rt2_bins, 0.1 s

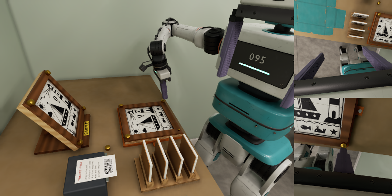R 217 -332 926, -23 7 -97, -30 -95 0, 0. L 358 105 1237, 0 0 -100, 0 -100 0, 128. Base. Camera 708 259 1391, -46 -71 -53, -85 52 5

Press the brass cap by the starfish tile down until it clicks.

0 128 128 126 128 128 128 255 128 128 128 128 128 128 0 128 128 128
